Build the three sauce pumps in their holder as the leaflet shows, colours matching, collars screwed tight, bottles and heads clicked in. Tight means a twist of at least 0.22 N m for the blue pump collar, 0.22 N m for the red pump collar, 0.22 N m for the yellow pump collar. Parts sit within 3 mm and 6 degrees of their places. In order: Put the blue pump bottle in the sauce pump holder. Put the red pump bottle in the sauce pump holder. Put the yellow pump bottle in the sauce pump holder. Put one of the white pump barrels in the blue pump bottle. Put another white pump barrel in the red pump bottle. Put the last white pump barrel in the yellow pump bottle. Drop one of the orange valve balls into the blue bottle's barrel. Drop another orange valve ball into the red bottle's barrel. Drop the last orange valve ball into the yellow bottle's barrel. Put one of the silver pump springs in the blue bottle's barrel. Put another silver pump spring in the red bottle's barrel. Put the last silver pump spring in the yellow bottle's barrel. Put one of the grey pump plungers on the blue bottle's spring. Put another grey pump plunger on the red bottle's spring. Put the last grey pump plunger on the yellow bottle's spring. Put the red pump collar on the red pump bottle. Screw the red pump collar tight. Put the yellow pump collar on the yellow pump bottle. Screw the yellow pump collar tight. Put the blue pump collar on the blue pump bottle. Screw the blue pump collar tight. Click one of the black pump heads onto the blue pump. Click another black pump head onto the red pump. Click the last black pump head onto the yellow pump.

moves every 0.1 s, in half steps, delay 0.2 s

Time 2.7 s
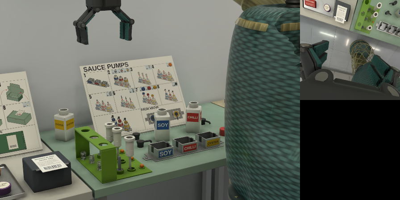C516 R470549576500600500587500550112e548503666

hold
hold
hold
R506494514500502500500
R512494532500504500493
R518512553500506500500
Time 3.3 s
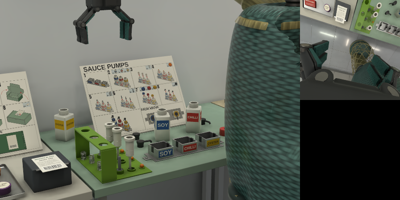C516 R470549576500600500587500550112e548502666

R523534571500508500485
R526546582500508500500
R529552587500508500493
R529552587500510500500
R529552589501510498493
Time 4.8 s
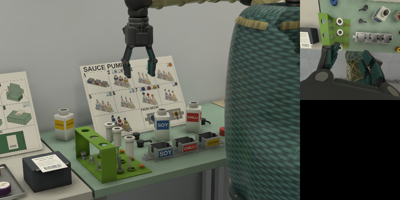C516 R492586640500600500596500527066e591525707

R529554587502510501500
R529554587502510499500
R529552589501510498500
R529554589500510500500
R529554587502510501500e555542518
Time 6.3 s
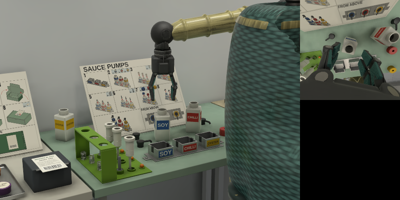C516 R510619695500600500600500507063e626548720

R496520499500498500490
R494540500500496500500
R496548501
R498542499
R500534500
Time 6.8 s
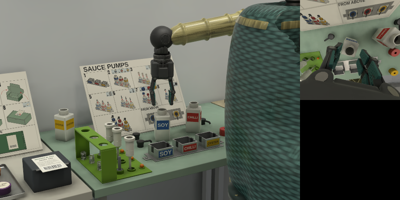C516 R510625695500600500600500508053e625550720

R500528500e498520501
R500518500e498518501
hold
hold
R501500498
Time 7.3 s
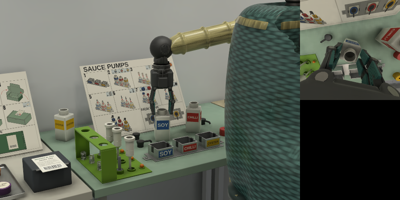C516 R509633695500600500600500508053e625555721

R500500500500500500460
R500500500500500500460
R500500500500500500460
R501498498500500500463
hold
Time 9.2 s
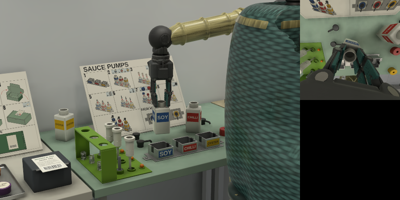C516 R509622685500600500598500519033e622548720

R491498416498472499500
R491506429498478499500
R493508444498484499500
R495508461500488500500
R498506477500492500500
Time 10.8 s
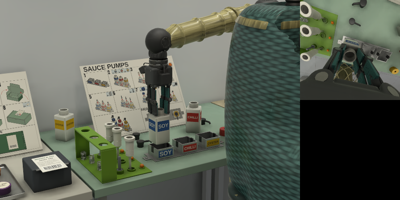C516 R507620655500600500587500549033e607546717

R501504496
R501510498
R500516500
R500522500e498518501
R500526500e496522501
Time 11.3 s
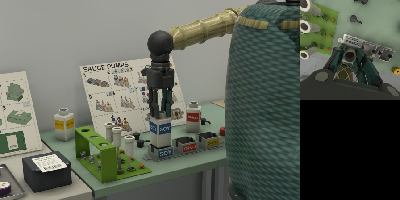C516 R508622652499600499587501550033e607547718

R500528500
R500526500
R500522500
R500518500
R499516498
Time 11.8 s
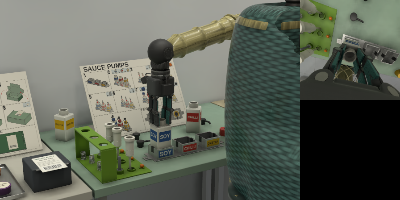C516 R508629653499600499587501550033e607552718

R499518498
R500526500
R500532500
R500532500
hold
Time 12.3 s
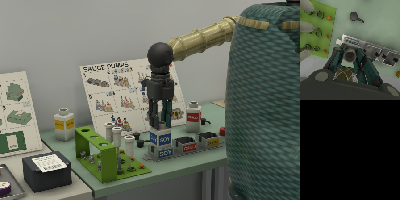C516 R508631653499600500587501550033e606553718

hold
R500522500
R500514500
R500504500
R501496498
R501494498
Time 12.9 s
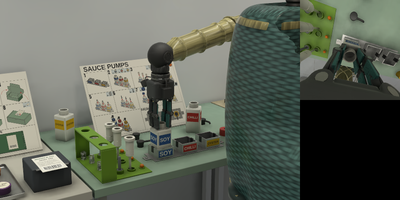C516 R508631653499600500587501550033e606553718

Re500504500
hold
hold
R500494500500500500519
hold
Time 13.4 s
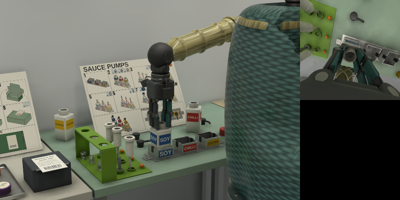C516 R508631653499600500587501550033e606553718

hold
hold
R500498500
R504484507500502500500
R512470522500508500504
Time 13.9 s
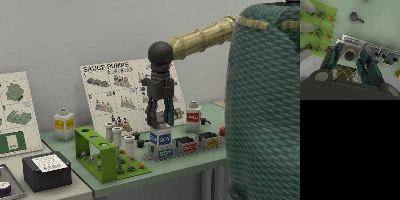C516 R508631653499600500587501550052e606553718

R526466549500516500500
R539472574500524500507
R548484588500528500500e588498511
R550496595500530500504e593510510
R549502597501532498500
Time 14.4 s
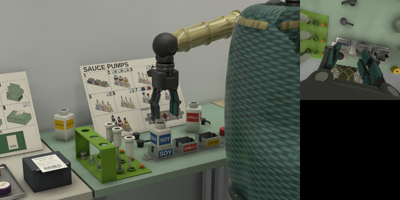C516 R513624663499600500592501539059e617548719

R549504597501532498500
R549504597500532500500
R549504597500532500500e576508497
R550504595502532499500e570508495
R546504592502530499500e564506493
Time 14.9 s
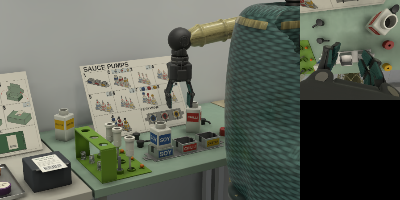C516 R525624686500600499599501513063e642550720

R540502578501524498500e552504494
R534500564500522500500e539506495
R524500546502516501500
R518502532502510499500
R508500517502506499500
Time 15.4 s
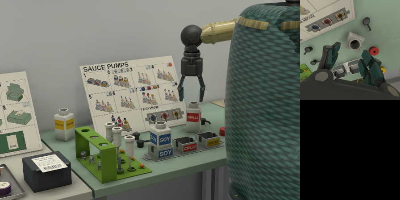C516 R538625710500600499599500486063e658552719

R500500506
R500500500500500500500
hold
hold
hold
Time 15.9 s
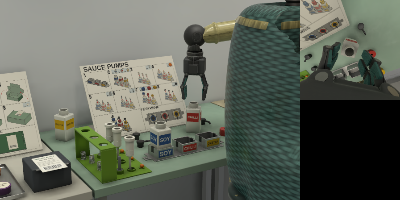C516 R541625717500600500598500479063e660552718

hold
hold
R498498499
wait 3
R498516499500498500490
R496530499500498500489
R496534499
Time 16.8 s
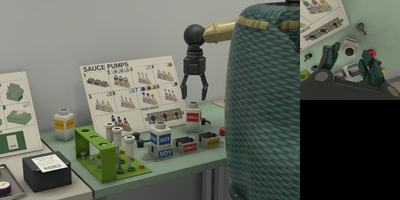C516 R541625717500600500598500479063e660552718

R498528499
R500516500
hold
hold
R499500498500500500460
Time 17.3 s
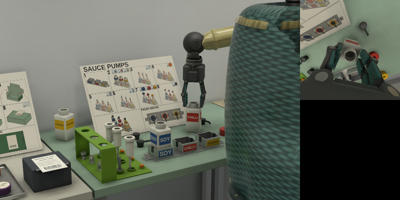C516 R541632717500600500598500480052e659555719

R499500498500500500460
R500500500500500500460
R500498500500500500464
hold
hold
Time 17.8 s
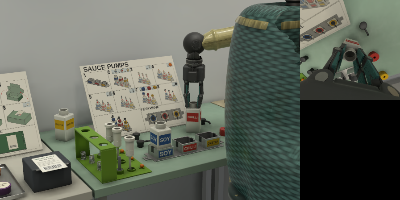C516 R541633717500600500598500480033e659555719

R498484493500496500500
R494468484500492500500
R488458461500484500500
R482456439501476498500e485484502
R479458421501468498500
R475464412500464500500
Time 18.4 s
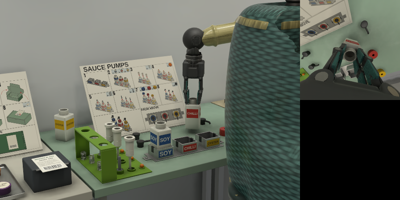C516 R540627713499600500599500486033e658552719

R473472407498462499500
R474480407498460499500
R474490407498460499500e449496504
R475498412498462499500
R478504423500468500500
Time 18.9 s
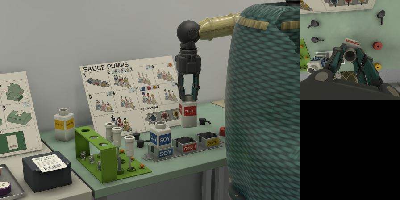C516 R534618692500600500599500517033e648547719

R480508438500474500500
R486508454498482499500
R492508469498488499500
R497504482500492500500
hold
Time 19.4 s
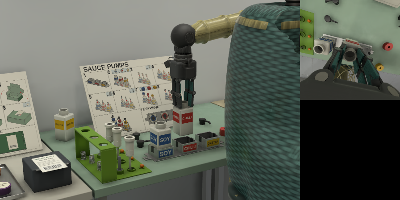C516 R528619670500600500588499547033e635546720

R499500498
hold
hold
hold
hold
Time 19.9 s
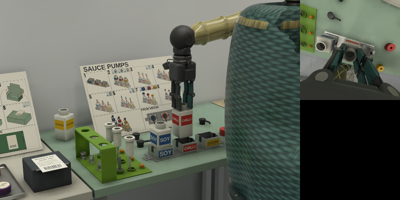C516 R527620668500600500587500550033e633546720

hold
hold
R502498501
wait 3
R505504491498500501500
R511508482
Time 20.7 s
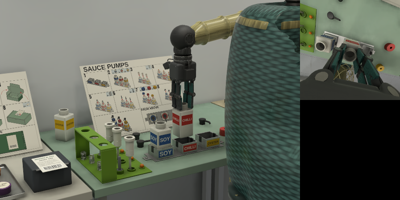C516 R528619668500600500587500550033e634546720

R513508483499500502500
R510506488499502502500e506510500
R504504493e506512502
R501504496
R501508498
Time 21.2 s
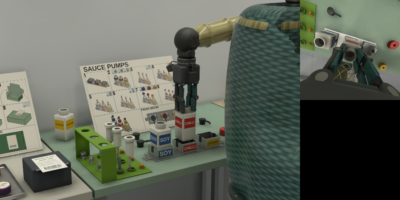C516 R530621665499600499587501549033e636548720

R501516498
R500522500
R500528500
R500530500
R500526500
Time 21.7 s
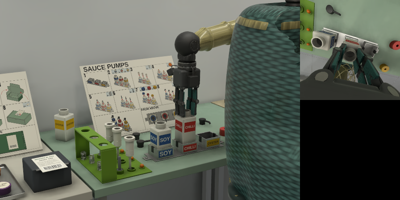C516 R530624664498600499587502549033e636550721

R500522500
R500518500
R500516500
R500518500
R500526500
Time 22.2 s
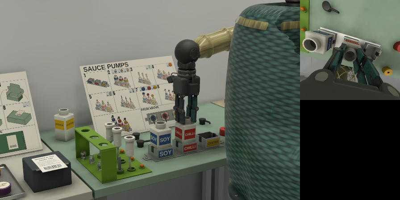C516 R530631665499600499587502549033e635553721

R500532500
R502532501
hold
hold
R504522501e502518501
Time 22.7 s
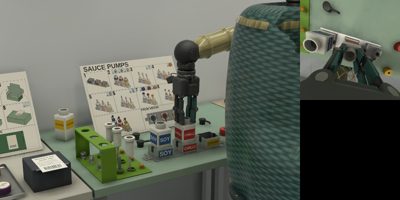C516 R530632664498600499587502549033e634553721

R504514501e502512501
R504504501e504506501
R504496501
R504494501
hold
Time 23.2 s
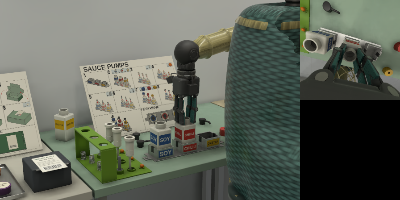C516 R530632664498600499587502549033e634554721

hold
R504494501500500500519
hold
R502496501
hold
R492492500498498499500
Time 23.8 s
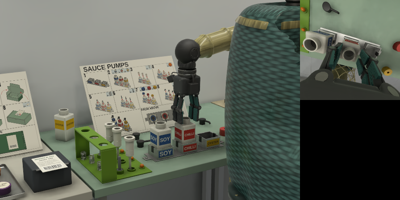C516 R530631665498600499587502549052e635554721

R482476499
R458466501500494500500
R429466502502490501503
R405472504502488499505e413486492
R396480508501488498500e405498490
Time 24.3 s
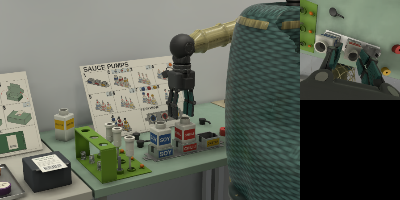C516 R524625665498600499585502552052e631551721

R393486511500486500500
R392488513499486502500
R392490515501486502504
R393490519502486501500
R393490524502486501500e416504474
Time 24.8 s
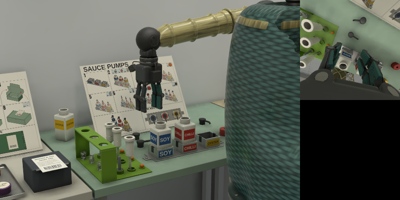C516 R498621668500600498579501561057e606549718

R395490526501486502503e420512473
R396490529501486502500
R396490530502486501500
R397490533502486501500
R398490535501486502500
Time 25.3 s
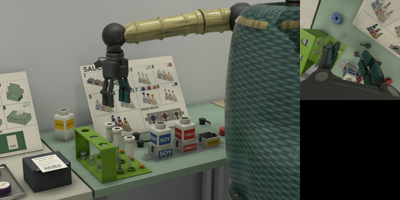C516 R466618676500600499569501572064e582550710

R399492540503488503500
R401496542503488503500
R402506543502486501500
R406520544502486501500
R419530543503488503500
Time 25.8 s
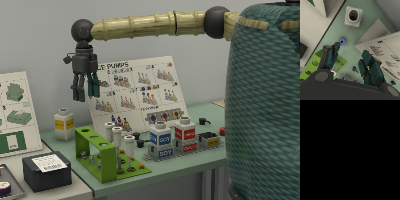C516 R438616686500600499559501581064e559552697

R435534538503490503500
R452530530504494501500
R465524521504496501500
R478516512
R491508508
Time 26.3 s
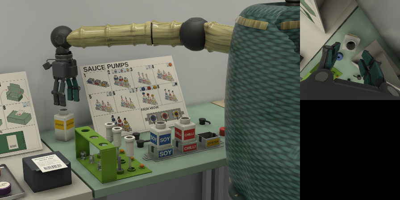C516 R420623695501600499552500586064e538560680

hold
R499500502
R498500499500498500500
hold
hold
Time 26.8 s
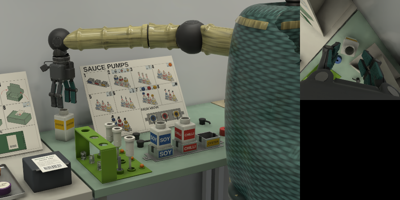C516 R417625697500600500551500586064e535562676

hold
R496514499500502500490
R492530498500502500488
R494534498
R498528499
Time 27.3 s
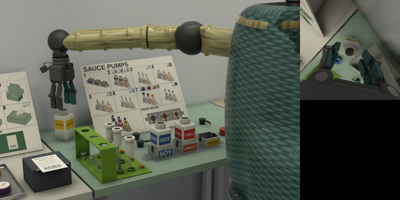C516 R416627697500600500551500586058e534563675

R502516501
R502506501
hold
R500500500500500500460
R500500500500500500460
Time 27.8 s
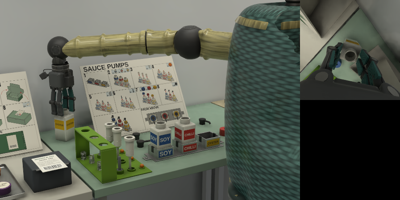C516 R416633697500600500551500586052e533566674

R500500500500500500460
R500500500500500500464
hold
hold
R505482497
R513462491
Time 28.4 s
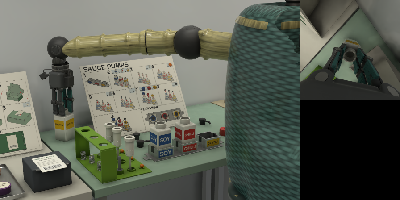C516 R416633697500600500551500586033e533566674

R533442480500504500500
R551434469500506500500
R564430464499508502500
R573432463498508499500
R577432462496508499500
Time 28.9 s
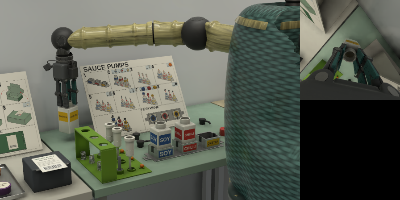C516 R422622693500600501553499585033e542558683

R579438462496510499500
R588454463499510498500
R595468465499510498500
R599480466497512497500
R601484468496512499500e581492544
